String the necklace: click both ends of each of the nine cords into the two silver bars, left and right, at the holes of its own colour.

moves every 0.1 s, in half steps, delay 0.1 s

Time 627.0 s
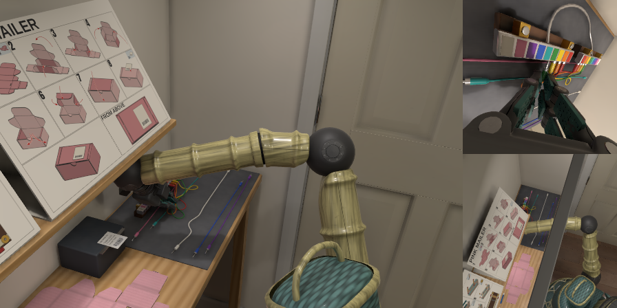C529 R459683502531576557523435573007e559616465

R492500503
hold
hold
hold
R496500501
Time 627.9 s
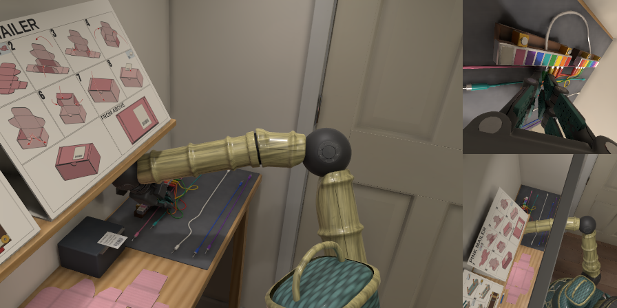C529 R457683503531576557523435573007e557617465

hold
hold
R504500499
R517500494
R528500491
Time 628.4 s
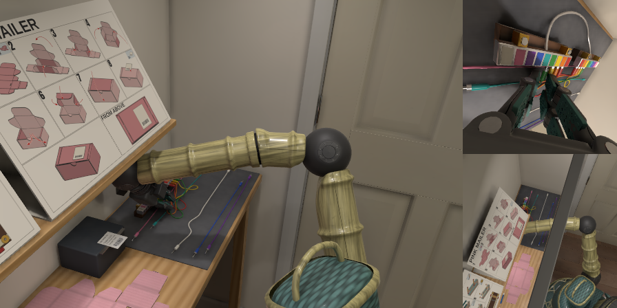C529 R458683502531576557523435573013e558616465

R524498493
Re511502506
hold
hold
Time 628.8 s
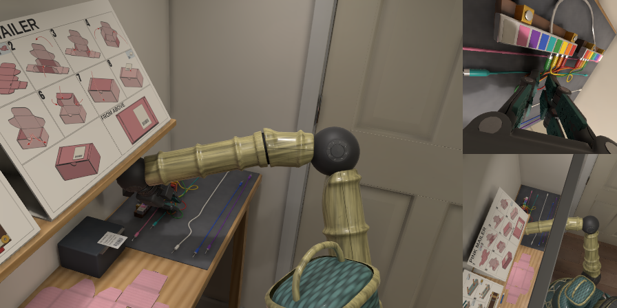C529 R462683501531576557523435573013e561616465

hold
R500500500500500500487
hold
hold
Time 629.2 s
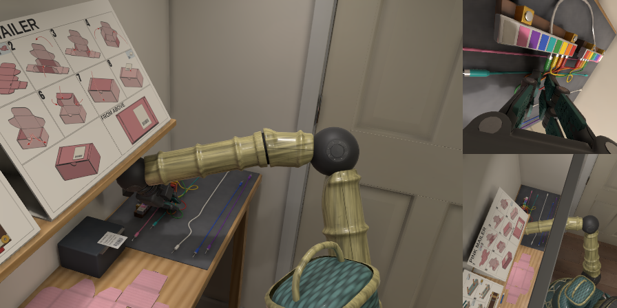C529 R462683501531576557523435573001e561616465

hold
R497500500
R492500503
R487500504
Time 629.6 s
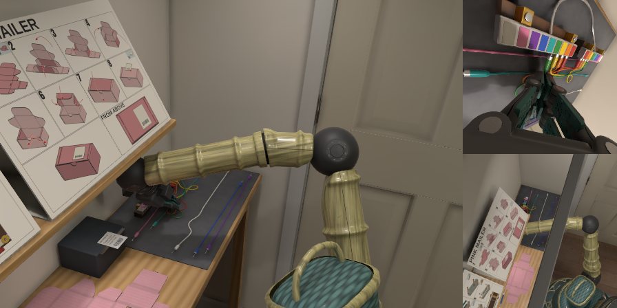C529 R461683501531576557523435573001e561616465

R486500503
R484500502
R483500503
R486500503
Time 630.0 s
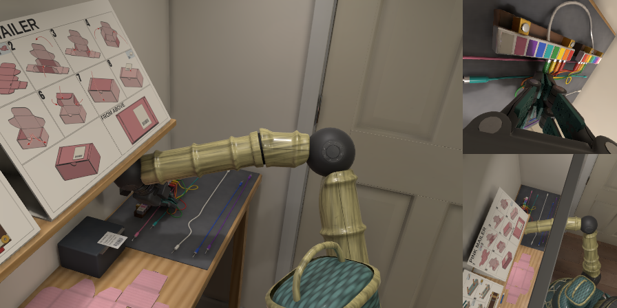C529 R459683502532576557523435573001e558616465

hold
hold
R494500500
R499500499500498503515
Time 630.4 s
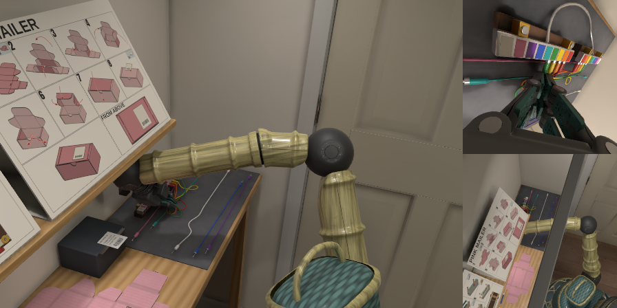C529 R459683502532576557523435573001e558616465

hold
hold
hold
R501498499
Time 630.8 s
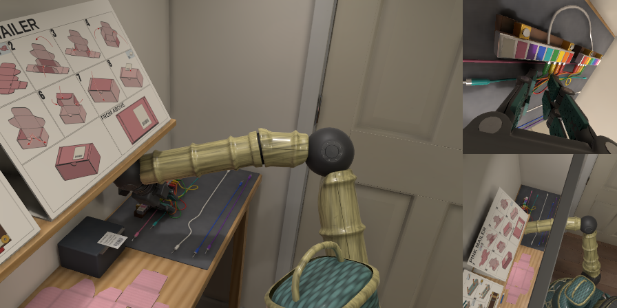C529 R459683502531576557523436573021e559616465

R500490494
R498480490500500500533
R500472486e507494493
R504472484e508494494
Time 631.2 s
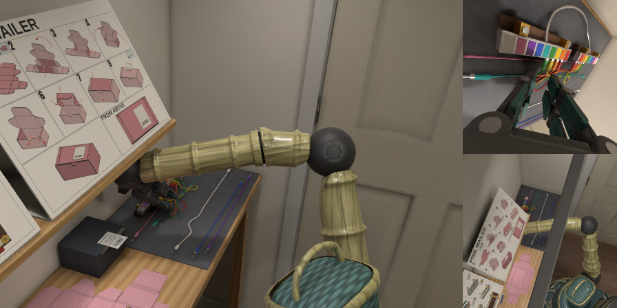C529 R459679500531576557523436573033e559615463

R504482490
hold
hold
hold
hold
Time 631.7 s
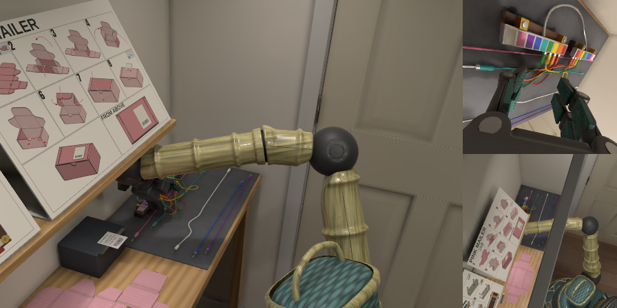C529 R459677499531576557523436573054e560615463

hold
R506502497500486500482
R513504493500470500500
R517506489501456501500e571504522
R515512487500442500500e585514536
